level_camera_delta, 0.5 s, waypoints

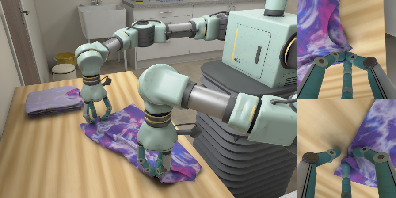R -198 493 741, 0 100 0, 53 0 -85, 30, tips 0 -22 146, 21 11 146, -20 11 146. L 19 444 431, 0 100 -1, 53 0 -85, 0, tips 0 6 148, 8 -7 147, -7 -1 146. Base. Camera 509, 0 49 87, 100 0 0

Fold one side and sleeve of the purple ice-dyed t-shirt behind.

R502502496500500500486t500510500i494497500m506497500 L500500500500500500525t500476484i473518478m526512480
